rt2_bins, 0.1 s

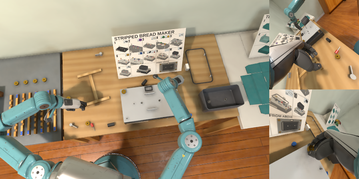R 704 -249 105, 0 -1 -100, 75 -66 0, 14, tips 15 31 124, 24 62 126, 6 56 124. L 420 242 143, 0 0 -100, -44 90 0, 34, tips 16 -22 125, 24 -71 126, 6 -71 125. Base. Camera 268 -125 1195, 31 8 -95, 26 -97 0

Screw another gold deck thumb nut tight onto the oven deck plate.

0 127 128 128 128 128 128 255 128 128 128 128 128 128 128 128 128 128 128 128 128 128 128 166 128 128 128 128 128 128 128 128 128 128 128 128
